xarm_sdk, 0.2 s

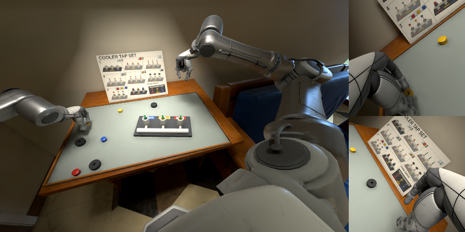R 609 -362 225, 0 0 -100, 97 26 0, 16, tips 15 28 134, 17 74 136, 7 47 80, -11 43 71. L 701 159 50, 6 -1 -100, -96 26 -6, 7, tips 17 -33 122, 18 -65 124, 7 -47 75, -11 -44 66. Base. Camera 127 -41 507, 62 -35 -70, -49 -87 0
right.set_servo_cartesian([609.1, -362.3, 225.2, -179.9, 0.0, 104.8])
right.set_gripper_position(130)
right.move_thumb(14.9, 28.3, 134.3)
right.move_index(16.8, 73.5, 135.5)
right.move_middle(6.9, 47.2, 80.4)
right.move_ring(-10.6, 43.2, 71.3)
left.set_servo_cartesian([700.8, 158.7, 49.6, -176.6, 0.1, -105.1])
left.set_gripper_position(54)
left.move_thumb(16.8, -33.2, 122.2)
left.move_index(18.4, -64.7, 123.9)
left.move_middle(7.2, -47.3, 75.3)
left.move_ring(-10.7, -44.4, 66.4)
base.move(0.0, 0.0, 0.0)

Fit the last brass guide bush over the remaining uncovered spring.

right.set_servo_cartesian([609.3, -362.7, 225.0, -179.9, 0.0, 104.8])
right.set_gripper_position(132)
right.move_thumb(15.0, 28.2, 134.3)
right.move_index(16.7, 73.2, 135.5)
right.move_middle(6.7, 46.6, 80.7)
right.move_ring(-10.7, 44.0, 70.9)
left.set_servo_cartesian([680.4, 115.1, 67.3, -176.8, 0.1, -105.2])
left.set_gripper_position(0)
left.move_thumb(17.2, -35.6, 122.2)
left.move_index(18.5, -62.1, 122.7)
left.move_middle(7.2, -47.3, 75.2)
left.move_ring(-10.7, -43.9, 67.0)
